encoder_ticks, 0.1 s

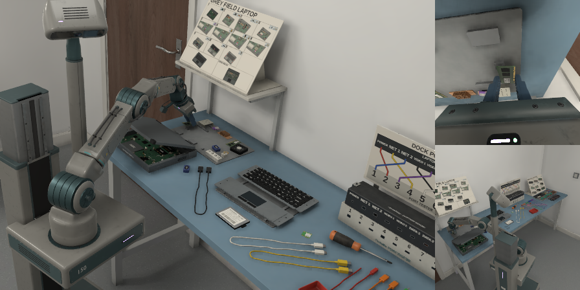R joints -101 57 7 47 -25 53 41, -77 768 32, 13 45 -88, -96 28 0, 29. Torso joints 355. Base. Camera 1124 -801 1013, -49 73 -48, 80 59 8
897,2700,2130,2585,1766,2654,2513,29,355,0,0,2048

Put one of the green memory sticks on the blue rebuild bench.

898,2697,2131,2584,1767,2658,2511,20,355,0,0,2048
